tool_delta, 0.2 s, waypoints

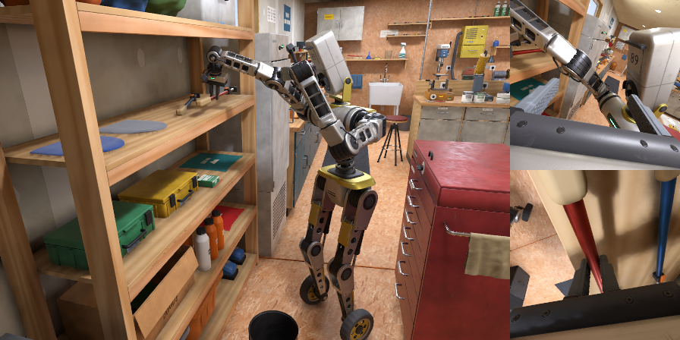R -198 217 1639, -10 91 40, -96 -19 19, 17. L 150 93 1353, 0 7 100, 99 -13 1, 110. Camera 1539, -1 34 94, 100 2 0

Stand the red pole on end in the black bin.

R500499499500500499483 L500500500
